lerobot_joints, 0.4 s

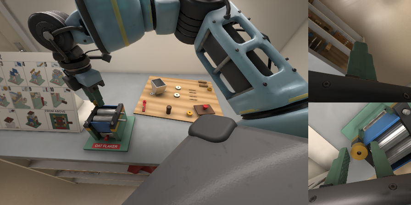R joints 152 18 -113 86 -59 82 133, 532 -81 132, 0 0 -100, -96 -28 0, 35. L joints 166 69 -98 113 120 -115 34, 374 362 247, 0 0 -100, 26 97 0, 0. Torso joints 360. Base. Head -42 44. Camera 192 -55 385, 54 -48 -69, -67 -75 0
{"right_j1.pos": 151.8, "right_j2.pos": 18.4, "right_j3.pos": -112.7, "right_j4.pos": 86.4, "right_j5.pos": -59.5, "right_j6.pos": 81.8, "right_j7.pos": 133.3, "right_grip.pos": 31, "left_j1.pos": 165.9, "left_j2.pos": 69.1, "left_j3.pos": -97.8, "left_j4.pos": 112.9, "left_j5.pos": 120.2, "left_j6.pos": -115.0, "left_j7.pos": 34.5, "left_grip.pos": 0, "t1.pos": 359.9, "forward.pos": 0.0, "left.pos": 0.0, "turn_left.pos": 0.0, "pan.pos": -41.8, "tilt.pos": 43.9}

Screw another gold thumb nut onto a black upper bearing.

{"right_j1.pos": 153.9, "right_j2.pos": 28.6, "right_j3.pos": -110.0, "right_j4.pos": 93.9, "right_j5.pos": -61.2, "right_j6.pos": 86.1, "right_j7.pos": 128.9, "right_grip.pos": 36, "left_j1.pos": 165.8, "left_j2.pos": 69.1, "left_j3.pos": -97.9, "left_j4.pos": 112.9, "left_j5.pos": 120.2, "left_j6.pos": -114.8, "left_j7.pos": 34.5, "left_grip.pos": 0, "t1.pos": 360.7, "forward.pos": 0.0, "left.pos": 0.0, "turn_left.pos": 0.0, "pan.pos": -41.8, "tilt.pos": 43.9}
